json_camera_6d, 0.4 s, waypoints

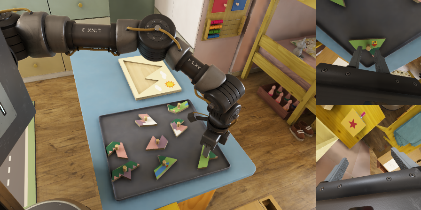R -119 386 94, -7 71 70, 9 -69 72, 110. L 180 158 815, -6 71 70, 57 -55 61, 32. Base. Camera 731, 6 -71 -70
{"right": {"position": [-0.119, 0.386, 0.094], "rotation": [-0.993, -0.113, 0.021, 0.093, -0.692, 0.716], "gripper": 0.110}, "left": {"position": [0.180, 0.158, 0.815], "rotation": [-0.822, -0.434, 0.370, 0.567, -0.550, 0.614], "gripper": 0.032}, "base": [0.000, 0.000, 0.000]}

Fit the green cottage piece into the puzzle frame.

{"right": {"position": [-0.119, 0.386, 0.094], "rotation": [-0.993, -0.112, 0.021, 0.093, -0.691, 0.717], "gripper": 0.110}, "left": {"position": [0.178, 0.180, 0.837], "rotation": [-0.822, -0.433, 0.370, 0.567, -0.551, 0.613], "gripper": 0.032}, "base": [0.000, 0.000, 0.000]}
